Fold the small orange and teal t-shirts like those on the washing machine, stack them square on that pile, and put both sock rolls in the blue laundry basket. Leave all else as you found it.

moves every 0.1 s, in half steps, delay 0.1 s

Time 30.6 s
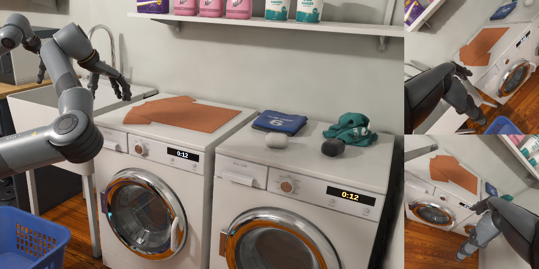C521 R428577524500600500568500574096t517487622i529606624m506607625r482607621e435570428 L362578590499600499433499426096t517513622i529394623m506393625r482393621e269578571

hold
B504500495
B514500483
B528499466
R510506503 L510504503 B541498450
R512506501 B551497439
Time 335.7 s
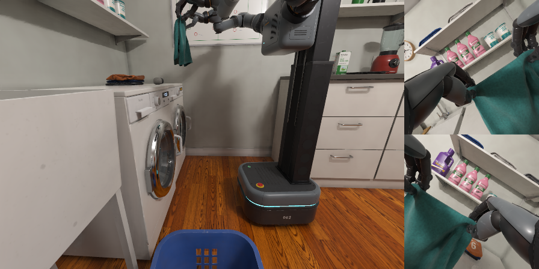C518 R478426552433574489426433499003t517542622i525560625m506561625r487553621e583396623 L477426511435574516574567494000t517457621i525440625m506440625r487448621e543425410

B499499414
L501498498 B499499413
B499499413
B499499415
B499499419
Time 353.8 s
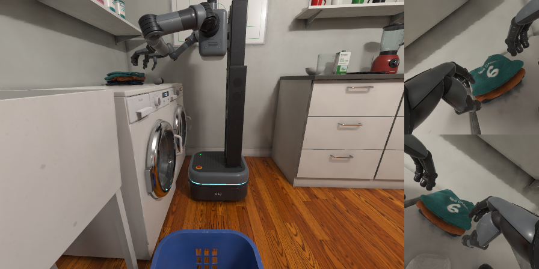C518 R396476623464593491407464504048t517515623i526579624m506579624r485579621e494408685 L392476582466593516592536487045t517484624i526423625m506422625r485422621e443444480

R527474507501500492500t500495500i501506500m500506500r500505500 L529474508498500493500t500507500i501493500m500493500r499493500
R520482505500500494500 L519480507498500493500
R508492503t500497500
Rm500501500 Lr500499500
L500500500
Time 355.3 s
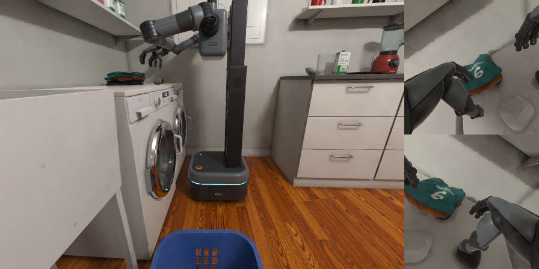C518 R403473645480597485403482513073t516502623i528591624m506592624r483592621e513404687 L405473598482597517598518499075t517499624i528408625m506407625r483407621e438444497

R500514542494508487500t500494500i501506500m500506500r499505500 L515514535507488487500t500504500i500495500m500495500r500495500e498506542
R501518539495510490500t500498500i500503500m500503500r500503500 L514516532506488489500t500504500i500496500m500495500r500495500
R503526533495510490500t501494500i501506500m500506500r499507500 L513526530504490489500t500505500i500495500m500495500r500495500
R503536529495508490500t501497500i500503500m500503500r500503500 L512536527504490489500t500504500i500496500m500496500r500496500
R503546522494508492500t500494499i501506500m500507500r499507499 L510546525505490491500t501505499i500496499m500495500r500495500
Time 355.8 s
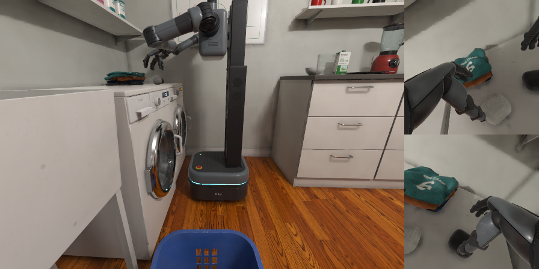C518 R403479655489597480403493522088t517494624i528599624m506599625r483599622e514404687 L409479607491597521599507510091t516507624i529399625m506400625r483400621e438448508

R504550518494508492500t500497500i500502501m500503500r500503499 L509550522505492491500i500497499m500495500r500496500
R502542511496506492500t500495499i500504499m500505500r499505500 L507542517505494493500t500504499i500496499m500496500r500496500
R502530507498504495500 L503530510503494497500
R501514503m500503500 L501516503501498498500
Rr500501500
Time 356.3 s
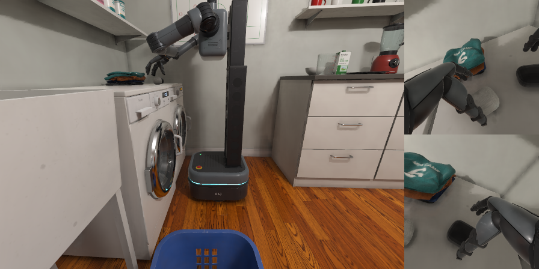C518 R404489659494597476404500527096t517489622i529605624m506605625r482606621e510405687 L411489612496597524599500517096t517512622i529395624m506395625r482394621e440454513

hold
hold
hold
R499508497500502500500 L501508503500498500500
R500520494 L502520505e501500504
R500532489500502500500 L501530509500498500500
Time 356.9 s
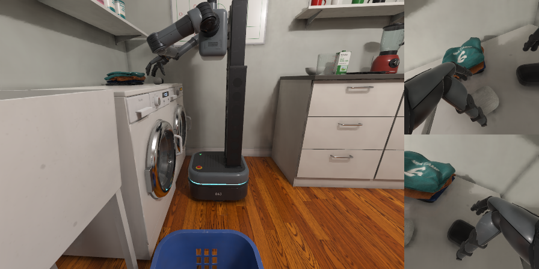C518 R404491658493597477404500528096t517488622i529605623m506606625r482606621e509406687 L411491612496597524598500517096t517512622i529395624m506394625r482394621e441454514

R500538489e475502498 L500538511500498500500
R500540489500504500500 L500542511500496500500
R498538487 L500540511
R501536490500502500500 L501532509
R501524492500502500500 L502526507500498500500
